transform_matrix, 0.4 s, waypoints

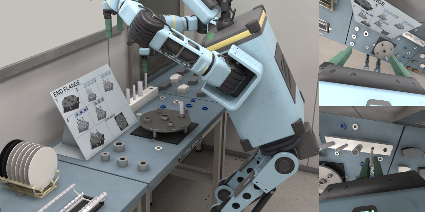R 552 -366 166, 1 1 -100, 15 -99 -1, 11. L 520 141 481, 0 0 -100, 0 -100 0, 110. Base. Camera -121 1867 908, 24 -90 -37, -97 -26 -1
right matrix: 0.988 0.151 0.005 0.552 0.151 -0.988 0.007 -0.366 0.006 -0.006 -1.000 0.166; gripper: 0.011
left matrix: 1.000 0.000 0.003 0.520 0.000 -1.000 -0.001 0.141 0.003 0.000 -1.000 0.481; gripper: 0.110
base: 0.000 0.000 0.000

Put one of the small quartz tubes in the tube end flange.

right matrix: 0.988 0.152 0.004 0.515 0.152 -0.988 0.007 -0.301 0.005 -0.006 -1.000 0.208; gripper: 0.008
left matrix: 1.000 0.000 0.003 0.520 0.000 -1.000 -0.001 0.141 0.003 0.001 -1.000 0.481
